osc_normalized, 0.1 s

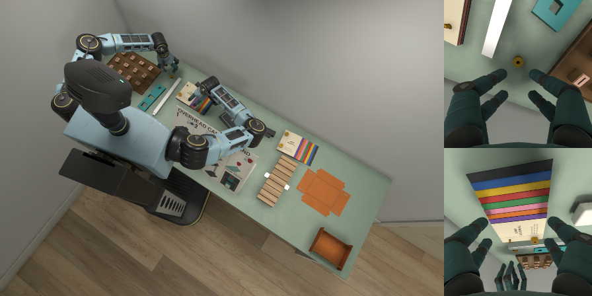R 456 -51 829, 13 41 -90, -94 35 2, 84, tips 18 -50 131, 19 50 131, -19 50 131, -19 -50 131. L 564 166 826, 8 2 -100, -26 97 0, 30, tips 19 23 130, 19 -23 130, -19 -23 130, -19 24 130. Base. Camera -109 -419 2009, 27 12 -95, 35 -94 -2

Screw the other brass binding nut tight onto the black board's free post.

[-0.002, -0.039, -0.006, 0.067, -0.031, 0.046, -0.51, 0.000, 0.000, 0.000, 0.000, 0.000, 0.000, 0.000, 0.000, 0.000, 0.000, 0.000, 0.000, 0.000, 0.000, 0.000, 0.000, 0.000, 0.000, 0.35, 0.000, 0.000, 0.000, 0.000, 0.000, 0.000, 0.000, 0.000, 0.000, 0.000, 0.000, 0.000, 0.000, 0.000, 0.000]
